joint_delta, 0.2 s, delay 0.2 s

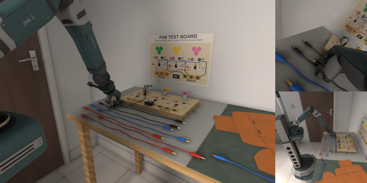R joints 3 47 106 -12 16, 647 -11 -2, 5 17 -98, 96 -28 0, 0, tips 18 35 106, 18 56 109, 7 43 74. Torso joints 597. Base. Camera -124 -415 364, 90 30 -31, 31 -95 -3

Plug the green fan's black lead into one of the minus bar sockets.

R500502500496499500t501514492i503486491m500500497 B500500500
